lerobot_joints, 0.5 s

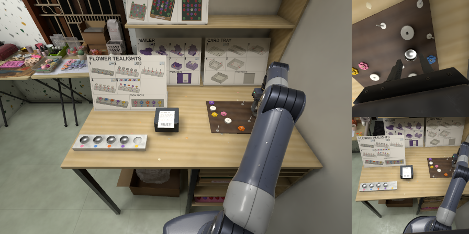R joints 34 64 31 0 85 -24, 600 -358 61, 0 0 -100, -16 -99 0, 46. Torso joints 424. Base. Head -6 45. Camera 22 144 632, 70 -7 -71, -10 -99 0
{"j1.pos": 33.5, "j2.pos": 64.0, "j3.pos": 31.1, "j4.pos": 0.0, "j5.pos": 84.6, "j6.pos": -24.4, "grip.pos": 42, "t1.pos": 423.8, "forward.pos": 0.0, "left.pos": 0.0, "turn_left.pos": 0.0, "pan.pos": -6.0, "tilt.pos": 45.1}

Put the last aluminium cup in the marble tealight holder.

{"j1.pos": 33.5, "j2.pos": 65.4, "j3.pos": 33.5, "j4.pos": 0.0, "j5.pos": 80.8, "j6.pos": -24.4, "grip.pos": 42, "t1.pos": 423.9, "forward.pos": 0.1, "left.pos": -0.1, "turn_left.pos": 0.0, "pan.pos": -6.0, "tilt.pos": 45.1}
